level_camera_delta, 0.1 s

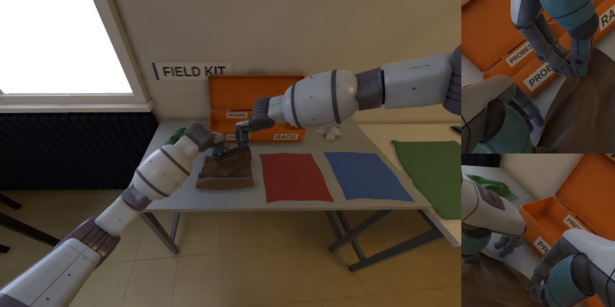R 58 534 584, 1 100 -7, -34 7 94, 0, tips 23 55 151, 30 71 154, 6 66 152. L -61 592 585, 1 100 7, -22 8 -97, 35, tips 21 -31 153, 30 -86 155, 6 -86 155. Base. Head 0 45. Camera 1448, 0 71 71, 100 0 0

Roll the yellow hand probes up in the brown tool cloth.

R500500500t501520490i499483493m500495497 L502505503500500500501t500500500i499500500m500500500 B500500500
